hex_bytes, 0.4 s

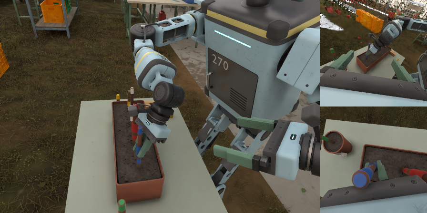R -22 507 446, -36 90 -25, -57 0 82, 21. L 179 287 309, -72 35 60, 63 -1 77, 110. Base. Camera 706, 5 59 81, 100 -9 0

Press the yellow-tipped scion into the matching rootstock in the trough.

80B7F97EF800800800A84800800800800800800000800800800
